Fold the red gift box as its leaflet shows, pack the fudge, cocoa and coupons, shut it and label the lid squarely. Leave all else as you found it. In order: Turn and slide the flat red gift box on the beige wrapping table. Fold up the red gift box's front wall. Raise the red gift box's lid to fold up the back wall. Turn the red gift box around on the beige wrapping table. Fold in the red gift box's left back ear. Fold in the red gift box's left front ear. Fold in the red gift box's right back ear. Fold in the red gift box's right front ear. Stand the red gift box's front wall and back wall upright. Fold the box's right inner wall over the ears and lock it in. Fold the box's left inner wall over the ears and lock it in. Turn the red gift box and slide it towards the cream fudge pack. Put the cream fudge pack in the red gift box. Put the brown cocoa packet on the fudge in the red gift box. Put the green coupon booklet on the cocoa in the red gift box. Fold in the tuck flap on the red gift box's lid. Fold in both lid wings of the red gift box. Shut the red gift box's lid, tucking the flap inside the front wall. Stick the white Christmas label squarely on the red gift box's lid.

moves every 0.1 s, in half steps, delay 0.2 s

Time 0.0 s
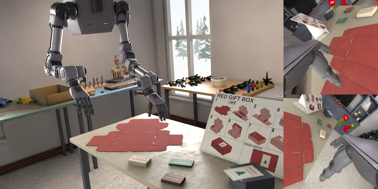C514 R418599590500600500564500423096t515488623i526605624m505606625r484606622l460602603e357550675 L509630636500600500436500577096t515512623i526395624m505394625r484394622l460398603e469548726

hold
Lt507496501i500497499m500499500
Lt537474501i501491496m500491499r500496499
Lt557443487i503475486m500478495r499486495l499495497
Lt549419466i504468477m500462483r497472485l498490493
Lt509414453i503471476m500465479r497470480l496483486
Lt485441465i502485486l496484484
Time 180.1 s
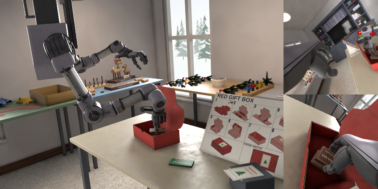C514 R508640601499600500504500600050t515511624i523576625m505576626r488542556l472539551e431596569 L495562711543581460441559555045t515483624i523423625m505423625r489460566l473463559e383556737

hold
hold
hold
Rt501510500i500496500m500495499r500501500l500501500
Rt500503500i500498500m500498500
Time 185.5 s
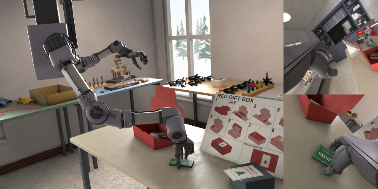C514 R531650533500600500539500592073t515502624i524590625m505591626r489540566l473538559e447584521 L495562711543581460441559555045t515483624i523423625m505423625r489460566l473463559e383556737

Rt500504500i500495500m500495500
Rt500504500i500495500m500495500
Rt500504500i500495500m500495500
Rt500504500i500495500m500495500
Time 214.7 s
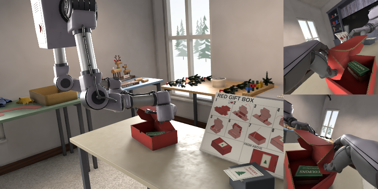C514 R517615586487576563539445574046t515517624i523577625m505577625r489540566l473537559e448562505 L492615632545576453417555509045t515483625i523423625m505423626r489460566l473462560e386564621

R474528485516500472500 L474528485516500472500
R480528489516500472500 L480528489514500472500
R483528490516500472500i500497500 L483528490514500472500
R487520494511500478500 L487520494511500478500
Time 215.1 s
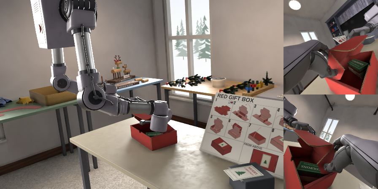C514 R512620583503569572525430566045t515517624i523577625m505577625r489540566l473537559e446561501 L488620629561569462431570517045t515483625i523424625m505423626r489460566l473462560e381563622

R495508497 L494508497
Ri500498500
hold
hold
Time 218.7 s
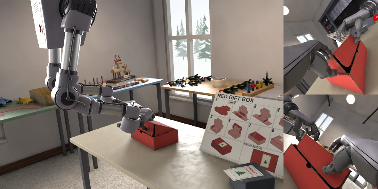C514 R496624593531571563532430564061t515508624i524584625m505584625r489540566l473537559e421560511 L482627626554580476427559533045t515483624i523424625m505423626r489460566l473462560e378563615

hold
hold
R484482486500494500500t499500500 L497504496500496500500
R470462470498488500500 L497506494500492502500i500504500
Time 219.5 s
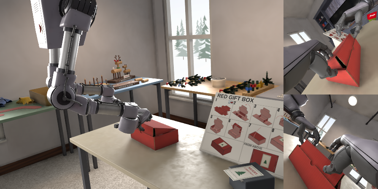C514 R491620587527573563528431567059t514510624i524584625m505584625r489540566l473537559e416558504 L481629626550584477424555534045t515483624i523422626m505423626r489460566l473462560e378563613

R499486478496500503500 L498526502508516513500i500504500
L498522500506514511500
R500500500 L500494500505508507500
L500466500i500501500
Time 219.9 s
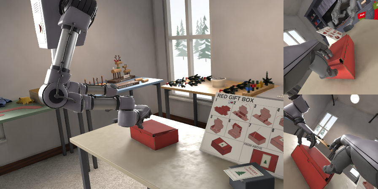C514 R491614578525577559529436571060t515509624i524584625m505584625r489540566l473537559e413554496 L480634626538589477424545547044t515483624i523425625m505423626r489460566l473462560e385563614

L500452498500500500500i500498500
L500452500i500497500
L502468502
hold
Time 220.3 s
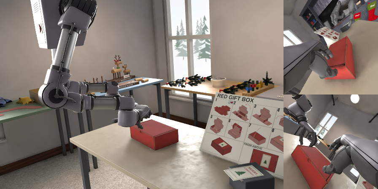C514 R491614578525577559529436571060t515509624i524584625m505584625r489540566l473537559e413554496 L480628626536591477424542549044t515483624i523425625m505423626r489460566l473462560e383563611

L500500500
hold
R502500500500500502500t500502500i500498500m500498500 L501494504
R510500499502502516500t500506500i499494500m500495500 L505462524497500496500
R518500496506504529500t500509500i499491500m500492500 L510428545497500492500
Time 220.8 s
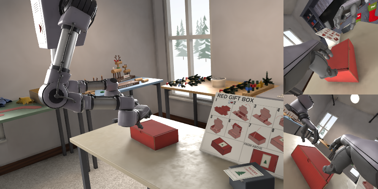C514 R491614578525577559529436571060t515509624i524584625m505584625r489540566l473537559e413554496 L480625626536591477424542549045t515483624i523424625m505423626r489460566l473462560e382563611

R524498497509504535500t500511500i499490500m500490500 L513410555495498493500
R525500495507506537500t500510500i500495500m500490500 L513408555495498493500
R527500492507506537500t500503500i500496500m500495500 L513408555495500491500
R527498494507508537500t500503500i500496500m500497500 L512410557495500491500
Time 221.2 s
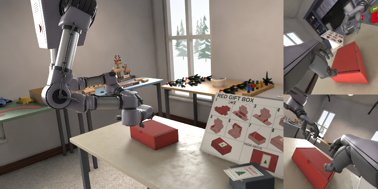C514 R494614577510577562544440567040t515519624i523574625m505574625r489540566l473537559e418556495 L482610635540588475425547547045t515483624i523424625m505423626r489460566l473462560e379563621

R529498492505508538500i500499500r500500499 L513408555493498491500
R531498492505508538500t500507499i500497500m500496499r500500498l500500499 L513408555495498491500
R533496491505510536500t500501500i500499500m500499500r500500499l500500501 L513408555495498491500
R535496491505512536500t500503500i500498500m500498500l500501500 L514408557495498491500
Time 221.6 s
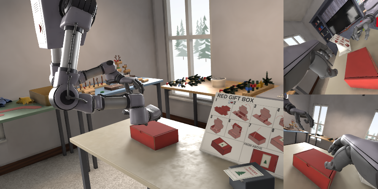C514 R500613576492575566563452562032t515524624i523571625m505570625r489540566l473537559e426557493 L485590646545585472428553544045t515483624i523424625m505423626r489460566l473462560e376561637

R533496489503512536500t500498500i500500501m500501500r500500501l500500501 L511410555495500491500
R535496489503512536500i500501500m500501500 L513410555495500491500
R539494489503512536500t500498500 L513412555495498491500
R541494488503514536500 L513410555495498491500
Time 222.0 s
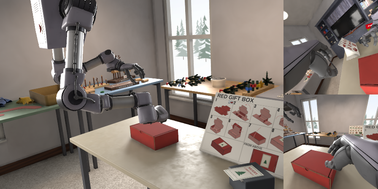C514 R506612574478568570578469554028t515526624i522569626m505568625r489540566l473538560e433558492 L488570658551581470431559542045t515483624i523424625m505423626r489460566l473462560e375554656

R541492488503516534500 L513410555495498491500
R539492489503516534500i500499500 L513410555495498491500
R543492486503516534500 L513410555495498491500
R544492484503518534500 L511410555495500493500
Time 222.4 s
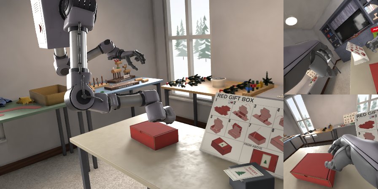C514 R515610572469560574589490545030t515524624i523570625m505569625r489540566l473537560e440558491 L491551670556576467435565539045t515483624i523424625m505423626r489460566l473462560e375544673

R546490484503520534500 L511410555495500493500
R546492486503520534500 L513408555495498491500
R548490485502520532500 L513408555495498491500
R548490483502520530500 L513412553495498491500
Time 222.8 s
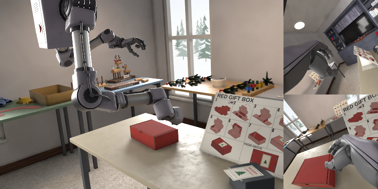C514 R524608569465549580594513533030t515524624i522569625m505569625r489540566l473537560e447558490 L494531681561571465439570536045t515483624i523424625m505423626r489460566l473462560e377532686

R548490481502522532500 L513412555495498491500
R550488481504522532500 L513410555495498491500
R550488481504524530500 L514408557495498491500
R552488479502524530500 L513414551495500493500
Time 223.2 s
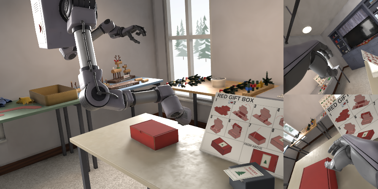C514 R534606565467539586592534519030t515524624i522569625m505569625r489540566l473537560e454557489 L497511693566566463443575532045t515483624i523424625m505423626r489460566l473462560e383524692

R550488479502524530500 L508446531497500494500
R552486479504524528500 L503484510
R549486475504526528500
R551486475504528528500
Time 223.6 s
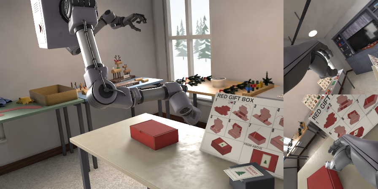C514 R545603561475531592584553505030t515524624i522569625m505569625r489540566l473537560e461555488 L499497701569562462446579530045t515483624i523424625m505423626r489460566l473462560e389520695

R551486477503526526500 L500500500
R551486475503528526500
R551486473503528526500
R551484473505528525500
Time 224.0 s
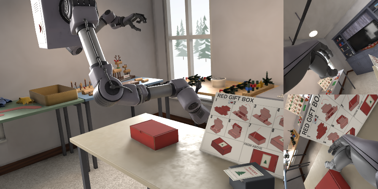C514 R557599556488524596572569492030t515524624i522569625m505569625r489540566l473537560e467553488 L499497701569561462446579530045t515483624i523424625m505423626r489460566l473462560e389520695

R549484471505528524500
R548484469505530524500
R548484469507530523500
R550482469507532523500
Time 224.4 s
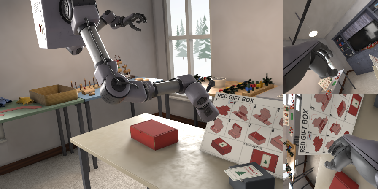C514 R568596550505520598555582481030t515524624i522569625m505569625r489540566l473537560e473551487 L499497701569561462447579530045t515483624i523424625m505423626r489460566l473462560e389520695

R548482467507532521500
R546484468507530521500
R544482466507530521500
R546480464507532519500
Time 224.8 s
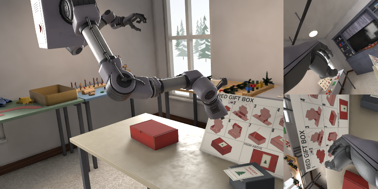C514 R579592543524517596535590475030t515524624i522569625m505569625r489540566l473537560e478548487 L499497701569561462446579530045t515483624i523424625m505423626r489460566l473462560e389520695

R544480464509532519500
R542482464509532519500
R541482462508532517500
R539480460508534517500
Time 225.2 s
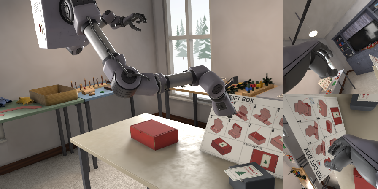C514 R589588535543516589515596475030t515524624i522569625m505569625r489540566l473537560e483545486 L499497701569561462446579530045t515483624i523424625m505423626r489460566l473462560e389520695

R537482461510534517500
R535482463510532515500
R523488477505520509500
hold
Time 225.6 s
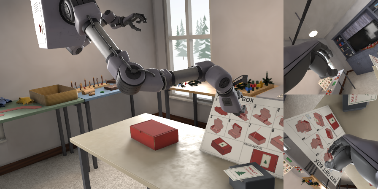C514 R598584526562517577498598481030t515524624i522569625m505569625r489540566l473537560e487542486 L499497701569561462446579530045t515483624i523424625m505423626r489460566l473462560e389520695

hold
hold
hold
hold
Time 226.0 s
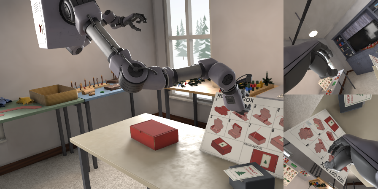C514 R600583524566517573494598482030t515524624i522569625m505569625r489540566l473537560e488542486 L499497701569561462446579530045t515483624i523424625m505423626r489460566l473462560e389520695

hold
R500500502
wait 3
B501502497
B503507488
B507514475
B511521462
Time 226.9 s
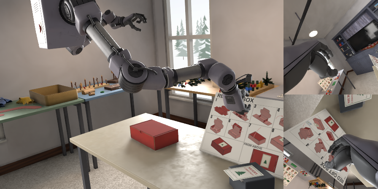C514 R600583523566517573494598482030t515524624i522569625m505569625r489540566l473537560e487542486 L500497701569561461447579530045t515483624i523424625m505423626r489460566l473462560e391520697

B515527451
B518532441
B521536434
B523539427
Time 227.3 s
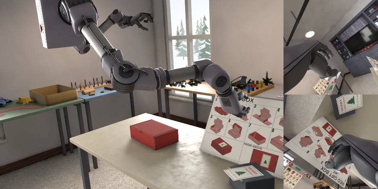C514 R594583511574517565492598483030t515524624i522569625m505569625r489540566l473537560e475542488 L516497700564561453451579537045t515483624i523424625m505423626r489460566l473462560e409520710

B524541423
B525542421
B524541424
B522538428
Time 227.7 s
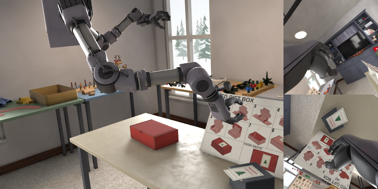C514 R579583491587517547488598486030t515524624i522569625m505569625r489540566l473537560e458542495 L544497693552561441460579547045t515483624i523424625m505423626r489460566l473462560e443520726

B521536431
B518532440
B515527451
B512521462
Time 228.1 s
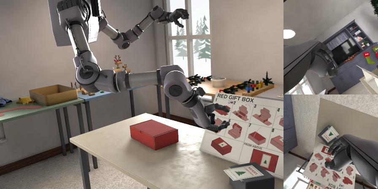C514 R561583476594517528485598488030t515524624i522569625m505569625r489540566l473537560e444542504 L569497680538561431471579554045t515483624i523424625m505423626r489460566l473462560e475520733

B508513474
B503507487
hold
hold
